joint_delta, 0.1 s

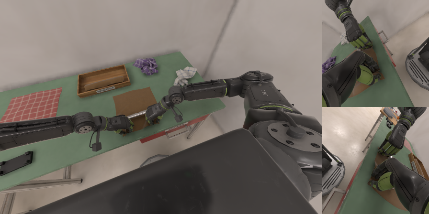R joints 62 50 -92 119 75 -41 -20, 334 -75 866, 0 3 -100, 9 100 3, 10, tips 14 32 125, 21 57 126, 4 56 126, -13 58 122, -28 62 109. L joints 87 46 -123 119 77 -23 -11, 332 80 865, 0 -3 -100, -10 99 -3, 14, tips 15 -29 124, 21 -58 126, 4 -58 125, -12 -57 122, -28 -61 109. Torso joints 474. Base. Head -20 58. Camera 87 -24 1428, 50 -18 -85, -34 -94 0

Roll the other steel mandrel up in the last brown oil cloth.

R496495499498495503503490t501506499i500493500m500494500r500495500l500494500 L496496503499493500508491t500495500i500505500m500505500r500506500l500506500 B500500500
